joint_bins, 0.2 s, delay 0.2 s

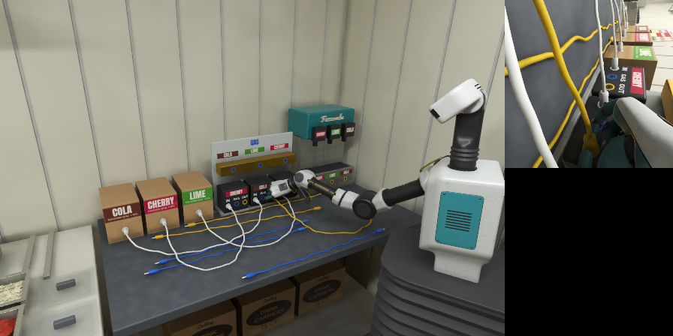R joints 50 8 58 27 -48 -87, 763 -300 45, 66 -39 -64, 51 86 0, 10, tips 19 30 105, 19 64 107, 7 45 65, -10 42 57, -22 41 52. Torso joints 298. Base. Camera 75 1001 753, 49 -80 -35, -85 -52 0

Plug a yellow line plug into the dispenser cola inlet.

122 127 146 120 118 139 33 128 128 128 128 127 128 128 128 129 128 128 129 128 128 128 128 128 128 128
